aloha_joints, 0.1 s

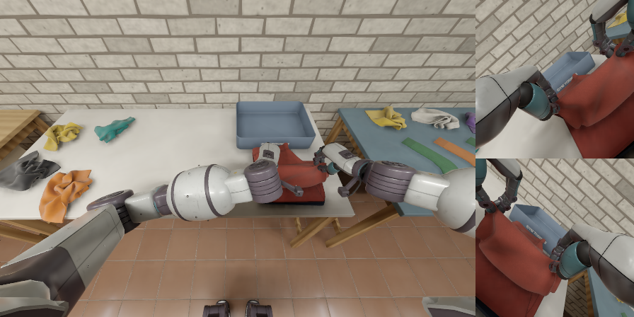R joints 67 85 -81 134 6 -41 74, 549 -324 947, 32 0 -95, 92 24 31, 1, tips 24 50 151, 30 71 154, 5 72 154. L joints 58 22 -73 127 -6 -94 63, 549 -110 948, 32 -1 -95, -92 22 -31, 0, tips 22 -51 151, 27 -71 154, 6 -70 153. Torso joints 518. Base. Head 0 52. Camera 162 0 1484, 62 0 -79, 0 -100 0
[1.008, 0.382, -1.272, 2.211, -0.098, -1.641, 1.097, 0.00, 0.022, -0.051, 0.151, 0.027, -0.071, 0.154, 0.006, -0.070, 0.153, 1.170, 1.479, -1.412, 2.344, 0.104, -0.721, 1.289, 0.01, 0.024, 0.050, 0.151, 0.030, 0.071, 0.154, 0.005, 0.072, 0.154, 0.518, 0.000, 0.000, 0.000, -0.001, 0.907]

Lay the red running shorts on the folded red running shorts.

[0.982, 0.392, -1.320, 2.225, -0.180, -1.634, 1.123, 0.00, 0.025, -0.077, 0.140, 0.029, -0.050, 0.146, 0.006, -0.063, 0.150, 1.120, 1.492, -1.432, 2.359, -0.056, -0.719, 1.397, 0.00, 0.025, 0.076, 0.140, 0.029, 0.052, 0.146, 0.006, 0.063, 0.150, 0.518, 0.000, 0.000, 0.000, 0.000, 0.907]
